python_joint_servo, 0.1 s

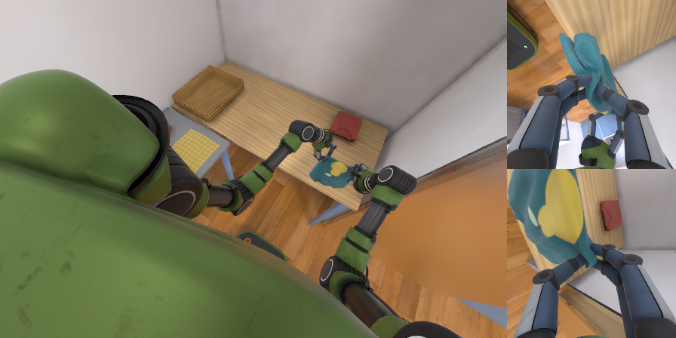R joints 0 9 108 16 -108 4, 620 -159 268, 73 22 -65, 68 -15 72, 0, tips 0 -12 143, 12 6 146, -12 3 146. L joints -13 15 96 36 -59 165, 615 -23 268, 8 -46 -88, 83 -46 32, 1, tips 0 11 144, 12 -8 146, -12 -8 146. Torso joints 768. Base. Camera 91 34 953, 38 25 -89, 55 -84 0
right.servo_j([-0.006, 0.157, 1.879, 0.282, -1.888, 0.073])
right.gripper.move(0.000)
right.move_thumb(0.000, -0.012, 0.143)
right.move_index(0.012, 0.006, 0.146)
right.move_middle(-0.012, 0.003, 0.146)
left.servo_j([-0.231, 0.260, 1.678, 0.620, -1.033, 2.881])
left.gripper.move(0.001)
left.move_thumb(0.000, 0.011, 0.144)
left.move_index(0.012, -0.008, 0.146)
left.move_middle(-0.012, -0.008, 0.146)
torso.move(0.768)
base.move(0.000, 0.000, 0.000)

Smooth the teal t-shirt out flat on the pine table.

right.servo_j([-0.006, 0.152, 1.887, 0.283, -1.890, 0.073])
right.move_thumb(0.000, 0.009, 0.133)
right.move_index(0.012, -0.013, 0.137)
right.move_middle(-0.012, -0.014, 0.137)
left.servo_j([-0.232, 0.256, 1.687, 0.619, -1.035, 2.883])
left.gripper.move(0.000)
left.move_thumb(0.000, -0.010, 0.134)
left.move_index(0.012, 0.009, 0.138)
left.move_middle(-0.012, 0.008, 0.138)
